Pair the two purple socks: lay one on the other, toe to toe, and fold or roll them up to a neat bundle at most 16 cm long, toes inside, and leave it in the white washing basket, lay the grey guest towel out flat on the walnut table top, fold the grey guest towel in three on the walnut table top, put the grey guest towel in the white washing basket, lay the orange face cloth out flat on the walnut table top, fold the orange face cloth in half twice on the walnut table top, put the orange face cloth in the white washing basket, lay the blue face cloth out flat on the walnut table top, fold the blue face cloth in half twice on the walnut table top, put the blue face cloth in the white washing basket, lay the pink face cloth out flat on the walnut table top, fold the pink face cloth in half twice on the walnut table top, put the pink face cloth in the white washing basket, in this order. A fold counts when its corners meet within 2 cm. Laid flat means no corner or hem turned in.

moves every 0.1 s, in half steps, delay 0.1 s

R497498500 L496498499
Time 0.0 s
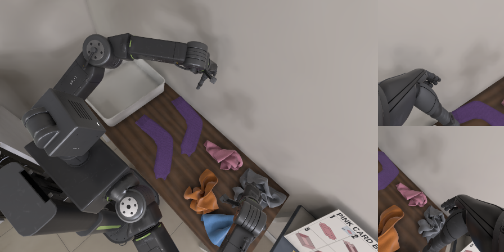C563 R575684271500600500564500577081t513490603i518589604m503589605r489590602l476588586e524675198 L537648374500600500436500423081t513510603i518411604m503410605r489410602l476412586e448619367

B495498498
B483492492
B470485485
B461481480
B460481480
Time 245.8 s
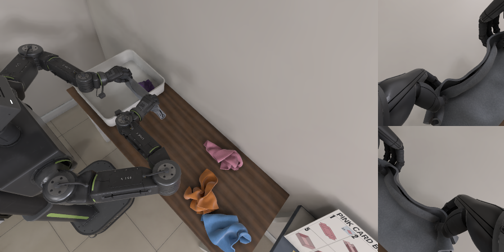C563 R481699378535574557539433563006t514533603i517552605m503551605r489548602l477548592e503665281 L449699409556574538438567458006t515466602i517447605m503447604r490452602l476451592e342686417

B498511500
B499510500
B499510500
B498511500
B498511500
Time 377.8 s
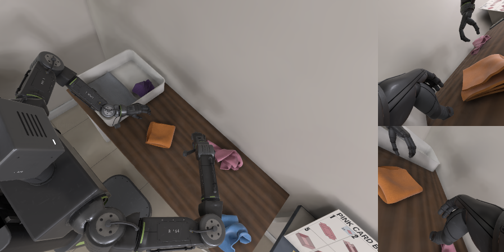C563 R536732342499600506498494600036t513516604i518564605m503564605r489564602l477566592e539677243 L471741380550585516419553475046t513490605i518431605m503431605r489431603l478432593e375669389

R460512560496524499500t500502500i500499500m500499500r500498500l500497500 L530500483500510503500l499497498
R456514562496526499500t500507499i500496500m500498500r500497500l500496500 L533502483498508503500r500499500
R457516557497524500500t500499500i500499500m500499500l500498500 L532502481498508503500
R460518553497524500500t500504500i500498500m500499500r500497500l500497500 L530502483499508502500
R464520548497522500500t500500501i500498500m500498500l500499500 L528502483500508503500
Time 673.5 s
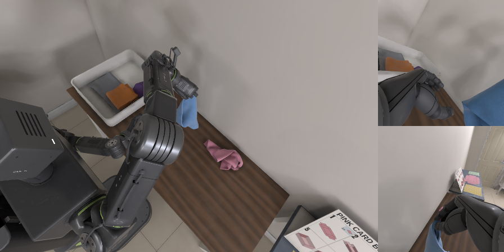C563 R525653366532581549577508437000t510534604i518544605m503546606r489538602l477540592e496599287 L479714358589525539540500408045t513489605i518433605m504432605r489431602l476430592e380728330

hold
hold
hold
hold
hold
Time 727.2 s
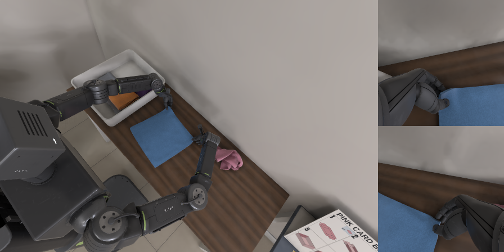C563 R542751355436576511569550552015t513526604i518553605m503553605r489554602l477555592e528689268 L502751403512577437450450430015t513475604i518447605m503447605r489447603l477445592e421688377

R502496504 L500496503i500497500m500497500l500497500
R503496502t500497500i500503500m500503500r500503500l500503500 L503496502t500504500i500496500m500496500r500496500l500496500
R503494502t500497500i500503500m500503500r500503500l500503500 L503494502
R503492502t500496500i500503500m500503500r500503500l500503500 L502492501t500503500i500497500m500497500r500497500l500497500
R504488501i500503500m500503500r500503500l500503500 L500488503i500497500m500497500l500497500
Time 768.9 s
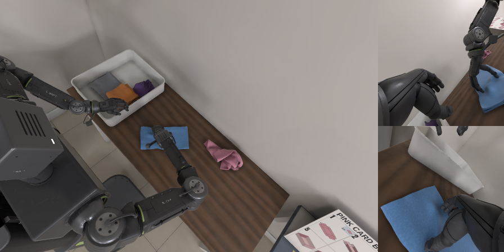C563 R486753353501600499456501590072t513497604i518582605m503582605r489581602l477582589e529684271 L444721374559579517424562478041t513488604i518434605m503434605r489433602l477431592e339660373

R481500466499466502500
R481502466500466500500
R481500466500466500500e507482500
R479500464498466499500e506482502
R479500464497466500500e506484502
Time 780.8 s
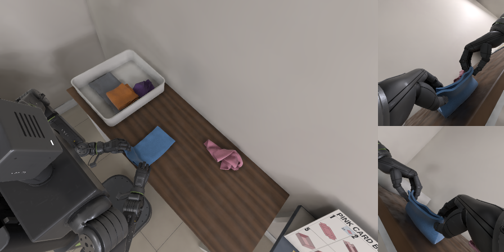C563 R475742313502570571521430569006t513532603i518549604m503551604r489547602l477549592e461713193 L455742332571570505433570477006t513467604i517449605m503449605r489453602l477452592e353699366

R527464528481504516500t500505499 L527464528484496521500
R525464527480504517500m500499500l500499500 L525464527484496521500
R525466527478504519500t501506499i499496499m500498500r500499500 L526466525482496521500
R525466527478506519500t501507498i499495499l500498500e559518537 L525466527482496521500
R525468527477506520500t501508497i499494498m500497499r500498500e559518545 L525468527480496523500
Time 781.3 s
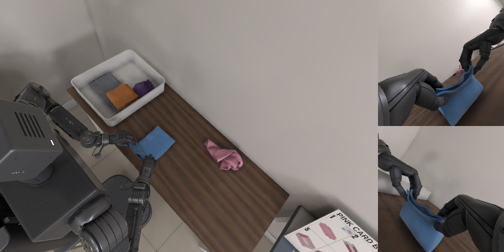C563 R481735319494581559532446578004t512533604i517549605m503550605r489546602l476547592e474717199 L461735338559581497423554466006t513467604i517449605m503449605r489454602l477452592e356694371

R526470525479506522500t501510496i500493497m500497499l500498500 L523470525480496523500t501496499
R526474525479506522500t502511496i500493497 L525472524480494523500
R523478525479506522500 L525478524480494523500
R522482524480508523500 L525482524479494522500
R522486524480508523500i499493498m500497499 L522488524479494522500t501495498i500503499m500502499
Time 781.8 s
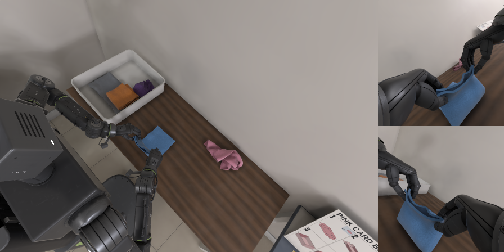C563 R486731324483587547543464583003t512533604i518548605m503550604r489544602l476546592e484721211 L465731343546588486418537457006t512468604i517449605m503449605r489454602l477452592e362689378

R522488521482508524500t502512495 L520490523479494522500i500503500
R522490521482508524500i500492497 L519492522480494520500t501494498e533474525
R521492518482508524500 L520492520480494520500m500501500
R523494520482508524500r500499500 L520492520480492520500t501495499
R520496520483510522500 L520494520478492519500r500501500
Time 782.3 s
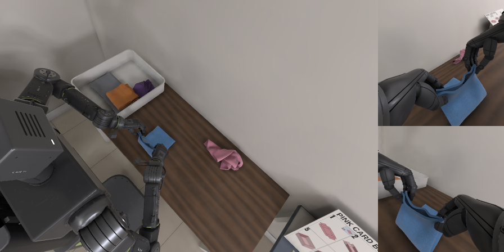C563 R490729329469588536553485583003t512533603i518547605m503549604r489544602l476546592e490724224 L470729348533591474416516448005t512467604i517449605m503450605r489454602l477452592e370684383

R522496521483510522500i499493498e533498550 L519494522478492519500i500503499l500501500
R522498521483510522500e546490545 L520496523478494519500m500502500
R523502523482510524500e557482541 L520502523480494520500t501494498i500504499
R523508523482510524500e555478537 L523510523480492520500
R523516523482510524500e552478534 L522518524480492520500r500501500
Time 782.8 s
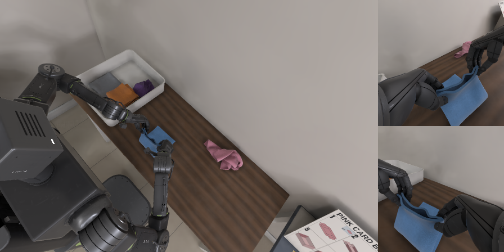C563 R495730334454585526561509579003t511533603i518547605m503549604r489543602l476546592e499722234 L475730353520589459419492442005t512468604i517450605m503451605r489455602l477453592e376680386

R523524523483512522500e547478531 L523524525480492520500l500501500
R525530524483512522500e543478530 L523528525480492520500
R525532524483510522500e541476531 L523532525480492520500t502492497i500504499m500502499
R526532525482510521500e540474533 L523532525482494521500t502490497i500505499
R526532525483508520500e537474533 L522532527483494520500t502489496i500506498m500503499
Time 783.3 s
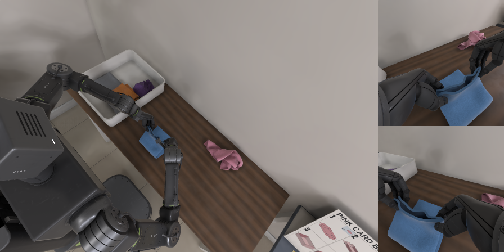C563 R500737340442579518563530571003t511533603i518547605m503549604r489543602l476546592e509717241 L480737359509583446425470441004t512468604i518451605m503451605r489456602l477454592e385680387

R526532525483508520500e536472535 L525532527483496520500t502487496
R526532525484508518500e533472535 L525532527484496518500t502489496
R526532525485508516500e531472539 L525532527485496516500t502487496i499506498
R526532525486506515500e528474539 L523532525486498515500t502486495i499507498m500503499
R525532524488506513500e524474538 L523532525488498513500t503485494
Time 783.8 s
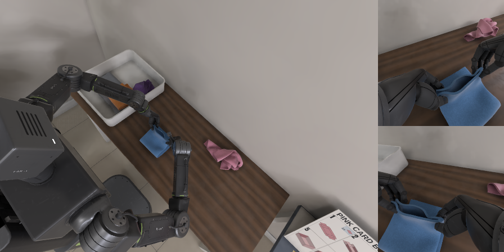C563 R505744345433573513562546564003t511533603i518547605m503549604r489543602l476546592e516711249 L485744364500577436431454444004t511467604i517451605m503451605r489456602l477454592e394682387

R524530521490506510500e521476536 L522530524492500511500t503485494i500508497m500504498r500501500l500501500
R520524517492506507500e511482528 L517524518494500508500
R513516510495504504500 L509516512498500506500
R506508505 L504508505t502487495i499507498m501503499
Lt502492497i499504499m501502500
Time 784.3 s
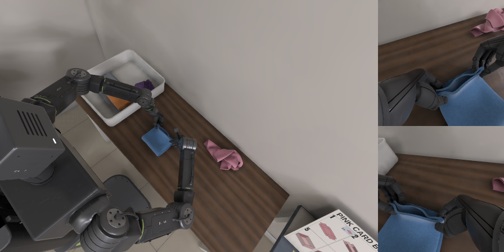C563 R509749349429570511561553559003t511533603i518547605m503549604r489543602l476546592e518707254 L488749368495573432434447447004t512467604i518451605m503451605r489456602l477455592e401684385

Lt502493498
R498498499 Li500504499
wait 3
R497498498
R497496498 L497498498
hold
hold
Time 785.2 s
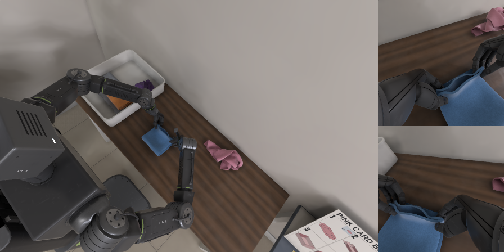C563 R509749349429570511561553559003t511533603i518547605m503549604r489543602l476546592e518707254 L488749368496574433434447446005t512468605i518451605m504451605r489456602l477455592e401684385

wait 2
R500500497 L500500497
R502502497 L502502497
R502504497
R504502498 L503502500
R504500498t503512496 L502502501
R504498501t503511497 L503500502t501494498r500499500l500499500
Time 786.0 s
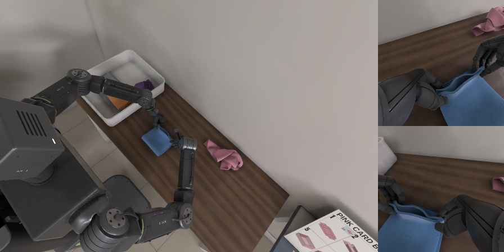C563 R510749349429570511561553559003t511533603i518547605m503549604r489543602l476546592e518707254 L488749368496574433434447446005t512468605i518451605m504451605r489456602l477455592e402684385

R506498502i499494498 L503498502t501500499i500501499m500500499r500495500l500495500
R505498504t503507498i499496499m500499500r500502500l500501500 L503498502t501503500i500499500m500498500r500493500l500494500
R505498504t502500499i500500499m500501500r500505500l500505500 L504498505t501503500l501495500
R505498504t502493501i500506500m500504501r501507499l500509500 L504498505t501506500i500495500m499495500r500493500l500494500
R506498505t502495501i500503500m500501501r500506500l500505500 L505496506t500504500i500498500m500498500r500497500l500496500
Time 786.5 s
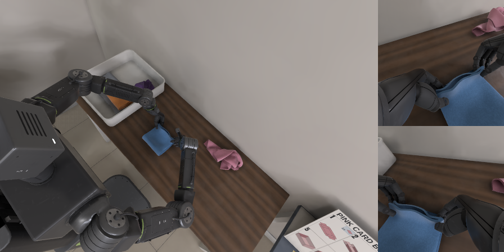C563 R511749350429570511561553559007t511531604i518549605m503551605r490548602l476551592e518707255 L489749369496574433434447446012t513473605i518448605m504449605r489449602l477448592e403684385

R506496505t502491500i500508500m500506500r500508500l500507500 L505496506t500506500i500494500m500494500r500494500l500494500
R508496503t501497500i500502500m500502500r500504500l501503500 L504496508t500502500i500498500m500498500r500498500l500497500
R508496503t500493500i500506500m500506500r500507500l501507500 L504496508t500505500i500495500m500495500r500495500l500494500
R509494502t500497500i500502500m500502500r500503500l500503500 L502494507t500502500i500498500m500498500r500498500l500497500
R512484501499498494500t500494500i500506500m500505500r500506500l500506500 L502486511504500498500t500504500i500496500m500495500r500495500l500495500
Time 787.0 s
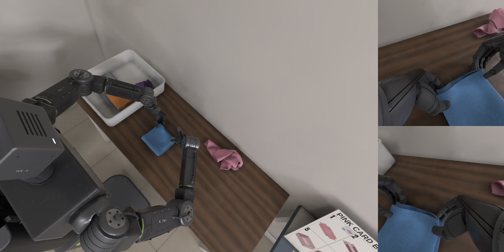C563 R513749351429570511561553559021t513522604i518556605m503556605r490557602l477559592e519706256 L491749371496574433434447447023t513478605i518443605m503443605r489443602l477441592e404684384

R516474499500496487500t500498500i500502500m500502500r500502500l500502500 L498474516508502496500t500502500i500498500m500498500r500498500l500498500
R517464498500492480500t500496500i500504500m500505500r500504500l500504500e526472502 L494464518515504494500t500503500i500497500m500497500r500497500l500497500
R516458495500490477500t500498500i500502500m500502500r500502500l500502500e534462501 L491458518518506493500
R512458491499490474500t500495500i500504500m500504500r500504500l500504500e534462498 L485458516520506493500t500503500i500498500m500498500r500498500l500498500
R507462490501488473500t500498500i500502500m500502500r500502500l500502500e530464497 L482460514523506493500i500498500m500498500r500498500l500498500
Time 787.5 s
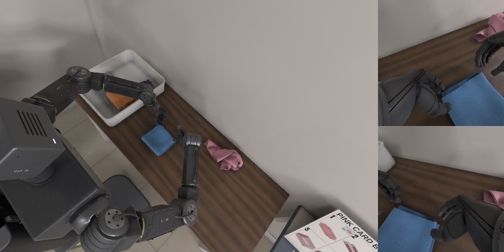C563 R517742350439579507565544562032t513517604i518562605m503562605r490562602l477564592e524700256 L490742376497581441431456443031t513482605i518439605m503439605r489438602l477437592e400680387

R500466487500486470500t500495500i500505500m500505500r500505500l500505500e529462495 L476462509527508491500t500502500
R495468484501486468500t500498500i500502500m500502500r500502500l500502500e528460493 L471464508530510490500m500498500r500498500l500498500
R489470482501484466500t500495500i500505500m500505500r500505500l500505500e524466491 L467466507534510491500t500501500i500499500m500499500
R487472480503484467500t500498500i500502500m500502500r500502500l500502500e522468491 L466468505534508491500
R488478483501486473500t500496500i500504500m500504500r500504500l500503499e518472496 L470476503529506492500
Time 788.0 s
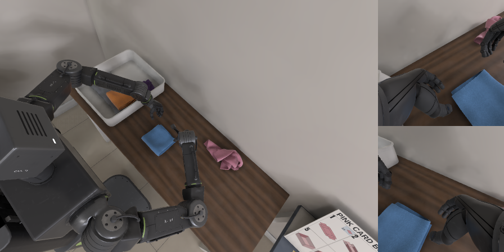C563 R517735347460592503566527570043t513512604i518567605m503568605r490568602l477570592e530693254 L484735379500592462424475440035t512484605i518437605m503437605r489436602l477434592e391675389

R490486487500490480500i500502500r500502500e514476498 L477482500519504494500
R494494491 L488490499511502498500
Rl500501500
hold
hold
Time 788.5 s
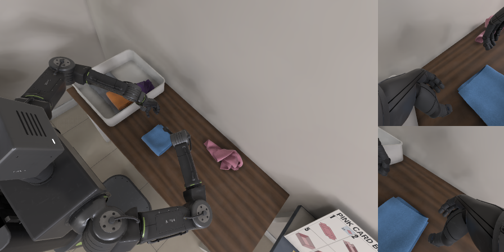C563 R516734346469595501565521573048t512509604i518569605m503570605r489570602l477572591e532690253 L481733379502596471423483439035t512484605i518437605m503437605r489436602l477434592e388673390

R497498498
Rt500499500i500501500r500501500l500501500 L496498499t500501500
R490500500501500496500 L490494503502502497500
R480504503500500493500t500497500i500503500m500502500r500503500l500502500e500494513 L481486506506504495500t500501500i500499500m500499500r500499500l500499500
R465510506501500486500t500497500i500503500m500503500r500503500l500502500e501490526 L464476511512506491500
R454514508500500480500e501486536 L449468514517508488500t500501500i500499500m500498500
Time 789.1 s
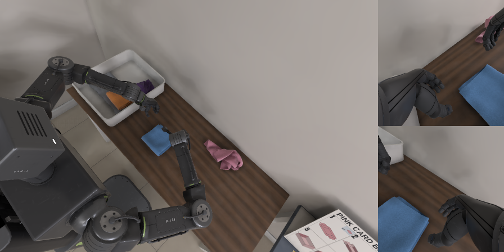C563 R513735346472596501566518573052t512507604i518572605m503572605r489572602l476574591e532689255 L478731380503597474421487440037t512485605i518436605m503436605r489435602l477433592e384672390

R447518510500498477500t500496500i500504500m500504500r500504500l500503500e496488545 L440464517519508484500i500499500m500499500
R447518510500498477500t500498500i500502500m500502500r500502500l500502500e494488548 L435466513522508481500t500502500i500498500m500499500r500499500l500499500
R453520509500500480500t500496500i500504500m500504500r500504500l500503499e491488548 L436472509522506481500i500499500m500499500
R458520506499502482500i500502500r500502500e490486550 L435478503523506483500t500502500i500499500r500498500l500498500
R462522504498502483500t500496500i500504500m500504500r500504500l500503499e490484550 L431482498523506483500i500499500m500499500
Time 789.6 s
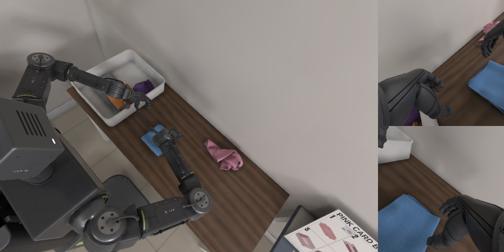C563 R503739349488599501568507573062t512502605i518577605m503577605r489577602l476578591e531686265 L465724384516598490418507444041t512487605i518434605m503434605r489434602l477432592e365668387

R465522503496502485500i500502500e487486550 L428486493523504482500t500502500i500498500m500498500r500498500
R469522504497500488500t500497500i500503500m500503500r500503500l500502499e485492544 L428488488523502482500m500499500
R476520502498500489500e483498535 L435492483523502482500m500499500l500499500
R484522501e488500523 L447496480519502484500
R491524498498502496500l500502499e491500518 L460498480518500486500i500499500m500499500r500499500l500499500
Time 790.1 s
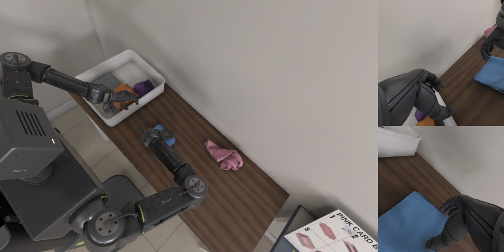C563 R497745350498600499569502572069t512498604i518580605m503580605r489580602l477579590e528685274 L450721383529595507419528449044t512489605i518432605m503433605r489432602l477430592e348663379

R498524499e495498514 L470498480514500488500
R500524497e496496512 L476500482513498490500t501501500m500499500l500499500
R500522497e498494509 L482500484510498490500
R500522497e498494509 L486500485509498492500
R501518498e498492509 L491498488506500492500
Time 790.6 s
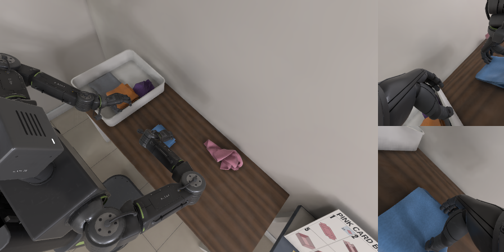C563 R496750350499600498570502572069t512498604i518580605m503580605r489581602l477579590e527684276 L446721380536592516422539451045t513490605i518432605m503432605r489431602l476429592e343662376

R501512498e500488510 L496498492
R500506497m501500500
L500500497
hold
hold
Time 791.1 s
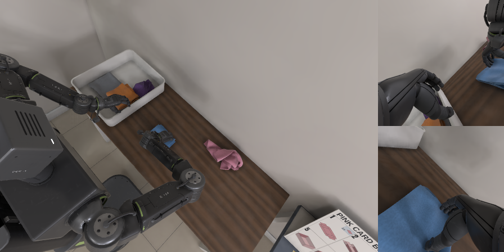C563 R497752350499600499570502572070t512498604i518580605m503580605r489581602l477579590e527682278 L445721379539591518423542452046t513490605i518432605m503431605r489431602l476429592e342662375

R498502496500496500500t501500500
R495502496500492500500
R492502497502484501500
R488502496500478503500i500501500
R486502495499472502500t500499500
R484502495500470500500
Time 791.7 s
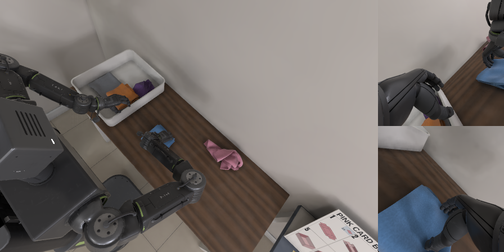C563 R495752349499600499562501578070t513499605i518581605m503581605r489581602l477580590e528681277 L445721379539591518423542452046t513490605i518432605m503431605r489431602l476429592e342661375

R484502495500468500500
R482502494500468500500t500498500
R482500494499470502500e508486496
R480500493499470502500i500499500e507486498
R480502493499470502500e507486498
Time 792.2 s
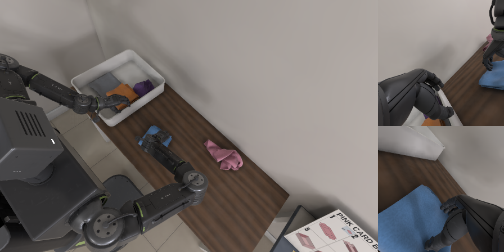C563 R491752349500600498541501591070t513498605i517581605m503581605r489581602l477580590e529679275 L445721379539591518423542452046t513490605i518432605m503431605r489431602l476429592e342661375

R480502493499468502500t500498499e507486498
R479502494500468503500e506488499
R479502494500468503500
R479500494500470500500
R479500494500470500500t500499500
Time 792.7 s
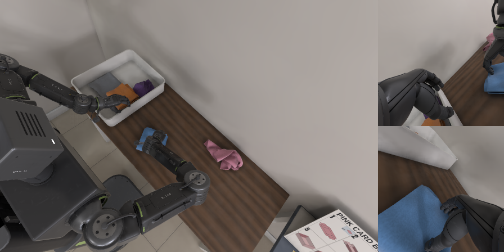C563 R487752348500600499518501598071t513497604i517581605m503581605r489581602l477580590e531676275 L445721379539591518423542452046t513490605i518432605m503431605r489431602l476429592e342662375

R479502494500470500500
R479502494499468502500
R479502494499468502500
R478500493499468502500m500501500r500501500
R478500493499470502500
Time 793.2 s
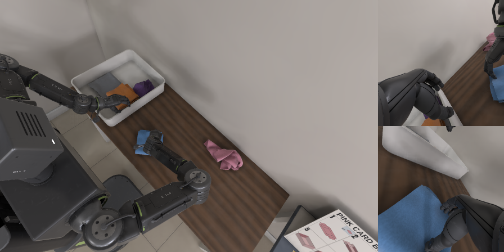C563 R483752348500600498494502600071t512497604i517581605m503581605r489581602l477580590e531673276 L445721379539591518423542452046t513490605i518432605m503431605r489431602l476429592e342662375

R478500493500470500500i501500501e497476518
R478502493500470500500e497476518
R478502493500468500500t501500501
R479502494499468502500i501500500
R479502494499468502500
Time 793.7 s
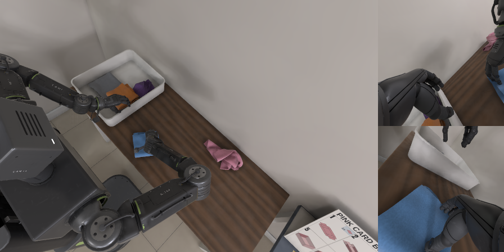C563 R479752347501600499474501597071t512497605i518580606m503581605r489581602l477580590e530668280 L445721379539591518423542452046t513490605i518432605m503431605r489431602l476429592e342662375

R478500493499468502500t501503500i500501500m500499500r500495500l500498501
R478500493500468500500t501509500i500498500m500497500
R478502493500468500500t501515501i500495501m500496500
R478502493500468500500t500514500i500494500m500496500r500498500l500499501
R478502493499470502500t500507500i500496500m500497500r500497500l500498501
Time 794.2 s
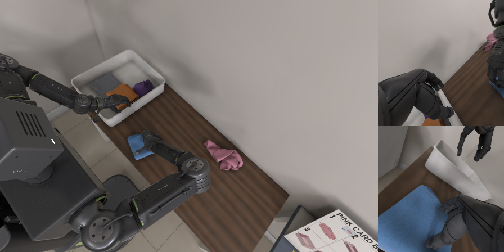C563 R474752346501600499449501586056t513508606i517577606m503577605r489577602l477578591e528662285 L445721379539591518423542452046t513490605i518432605m503431605r489431602l476429592e342661375

R475502493497472500500t500501499i500499499r500497500l500497501e479478532
R472500494498472499500i501499499m500497500r500495500l500495501e480480530
R468502493500472500500m500497500r500495500l500495500e476486532
R463502492500472500500t501500500i501498500m500497500r500495500l500496500e477484530
R462500491500476500500e475492529
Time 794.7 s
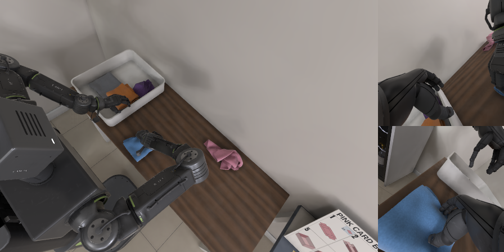C563 R468752345501600499434502575053t512508605i517575605m503573605r489571602l477571592e524658291 L445721379538591518423542452046t513490605i518432605m503431605r489431602l476429592e342661375

R461502488500484500500t501498500i500501500m500501500r500501500l500502500e485506516
R464502485500490500500t500494500i500505500m500506501r500508500l500508499e496520502
R467502480t500491500i500507500m500509501r500512500l500509498e504532491
R471500478t501492500i501506500m501508500r500510500e510534483
R477500480t501494500i501505500m501506500r500507500l500504498e508536483
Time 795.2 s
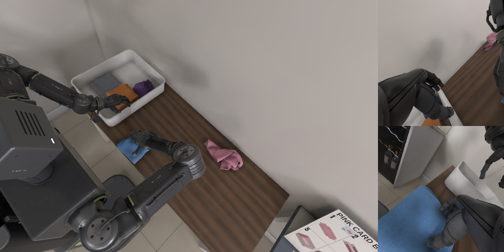C563 R461752343502600499427502568066t511500605i517579605m503579605r489579602l477579590e523662291 L445721379538591518423542452046t513490605i518432605m503431605r489431602l476429592e342662375

R484500485t502496500r500505500e505530486
Rr500501500l500502499
R495502494t501499500r500498500l500501500
Rt500507501i500496501m500498500r500493500l500498501
Rt500514501i500493501m500496500
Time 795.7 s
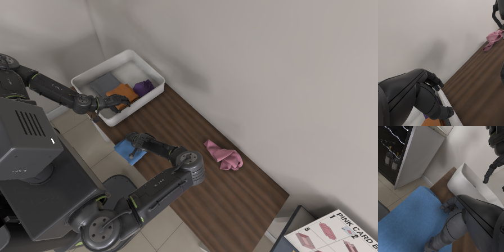C563 R458752341502600499427502568074t512496605i518582606m503583605r489582602l477580590e524665289 L445721379539591518423542452046t513490605i518432605m503431605r489431602l476429592e342661375

Rt501516501i500492501m500495500
Rt501512500i500493500r500498500
Rt500506500m500497500r500497500l500498501
Rt500501499r500496500l500497501
Rt500498499m500497500r500495500l500496501
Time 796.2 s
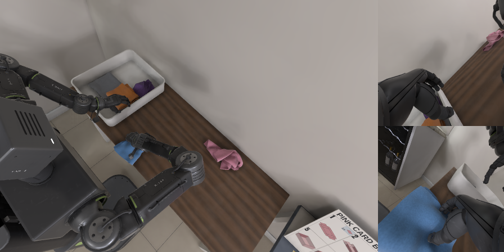C563 R458752341502600499427502568054t513510606i517575606m503577605r489576602l477577591e524665289 L445721379539591518423542452046t513490605i518432605m503431605r489431602l476429592e342661375

Rt500498499r500496500l500497500
Rm500497500r500495500l500496500
hold
Rt500499500r500497500l500498500
Rm500498500r500498500
